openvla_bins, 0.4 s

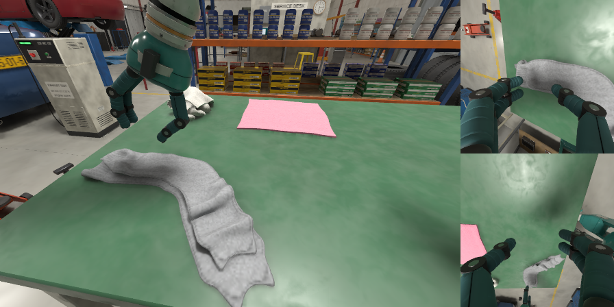R 297 -53 163, -20 80 57, -10 56 -82, 69, tips 0 -44 145, 12 43 147, -12 43 147. L -149 -48 314, -45 70 55, 88 46 14, 45, tips 0 32 145, 12 -31 146, -12 -30 146. Base. Head 9 34. Camera 1048, 0 -82 -57

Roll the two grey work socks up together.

128 128 128 128 128 128 141 128 128 128 128 128 128 128 128 128 119 127 129 124 150 96 92 128 128 128 128 128 128 128 128 128 128 128 128 128 128
